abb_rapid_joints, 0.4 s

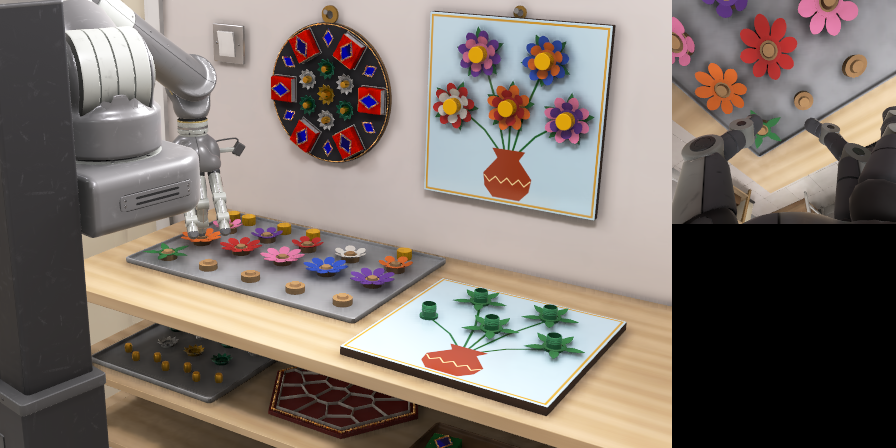R joints -76 69 -51 96 49 61 100, 493 359 895, -1 -3 -100, -47 -88 3, 57, tips 0 -42 176, 30 124 157, 0 39 178, -30 124 157. Torso joints 902. Base. Camera -680 -1134 1527, 69 65 -32, 69 -72 1
MoveAbsJ [-76.3,68.9,-50.9,95.5,48.5,61.3,99.5], vmax, fine, tool0;
g_MoveTo 57.4;
Set_thumb [0.0,-41.6,176.0];
Set_index [30.3,124.0,157.2];
Set_middle [0.0,39.1,178.1];
Set_ring [-30.3,124.5,157.0];
Set_torso [901.8];
Set_base [0.0,0.0,0.0];

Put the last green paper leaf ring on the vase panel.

MoveAbsJ [-80.2,74.7,-52.2,89.5,51.4,64.8,113.8], vmax, fine, tool0;
g_MoveTo 56.7;
Set_thumb [0.0,-41.2,176.0];
Set_index [30.3,123.6,157.8];
Set_middle [0.0,39.6,178.3];
Set_ring [-30.3,124.7,156.8];
Set_torso [903.5];
